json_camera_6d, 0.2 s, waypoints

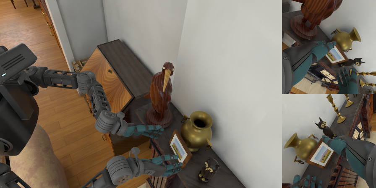R 93 244 806, 40 -35 85, 78 61 -12, 30, tips 68 88 87, 31 126 113, 6 139 116, -21 131 111. L 53 210 821, 69 67 -26, -52 22 -82, 42, tips 69 -88 87, 34 -140 100, 6 -151 105, -22 -139 104. Base. Camera 2024, 0 -67 -74
{"right": {"position": [0.093, 0.244, 0.806], "rotation": [0.476, -0.713, -0.514, 0.783, 0.610, -0.121], "gripper": 0.030, "thumb": [0.068, 0.088, 0.087], "index": [0.031, 0.126, 0.113], "middle": [0.006, 0.139, 0.116], "ring": [-0.021, 0.131, 0.111]}, "left": {"position": [0.053, 0.210, 0.821], "rotation": [0.496, -0.703, -0.509, -0.525, 0.224, -0.821], "gripper": 0.042, "thumb": [0.069, -0.088, 0.087], "index": [0.034, -0.140, 0.100], "middle": [0.006, -0.151, 0.105], "ring": [-0.022, -0.139, 0.104]}, "base": [0.000, 0.000, 0.000]}

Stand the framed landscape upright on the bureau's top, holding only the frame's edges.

{"right": {"position": [0.129, 0.251, 0.824], "rotation": [0.476, -0.713, -0.515, 0.783, 0.610, -0.121], "gripper": 0.030, "thumb": [0.068, 0.087, 0.087], "index": [0.032, 0.129, 0.110], "middle": [0.005, 0.139, 0.116], "ring": [-0.021, 0.131, 0.110]}, "left": {"position": [0.089, 0.218, 0.833], "rotation": [0.496, -0.703, -0.509, -0.525, 0.224, -0.821], "gripper": 0.042, "thumb": [0.069, -0.088, 0.087], "index": [0.034, -0.140, 0.100], "middle": [0.006, -0.151, 0.105], "ring": [-0.022, -0.142, 0.101]}, "base": [0.000, 0.000, 0.000]}
